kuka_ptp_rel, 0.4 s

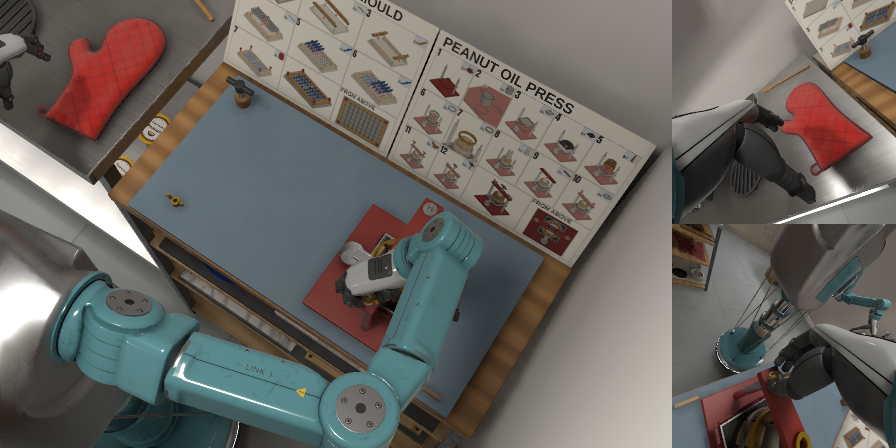R joints 47 90 -55 92 123 -94 -114, 282 -472 228, 0 -1 -100, -41 91 0, 21, tips 15 29 125, 23 65 125, 7 65 125. L joints 12 39 -10 131 28 -91 31, 415 281 192, 0 0 -100, -100 0 0, 96, tips 15 12 123, 21 -106 124, 4 -106 125. Torso joints 432. Base. Camera -57 -578 1387, 34 16 -92, 42 -91 -1

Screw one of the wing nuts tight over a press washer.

R: PTP_REL {A1 -3.10, A2 10.69, A3 -5.43, A4 6.76, A5 10.74, A6 21.92, A7 14.28}
R: GRIP(21.1)
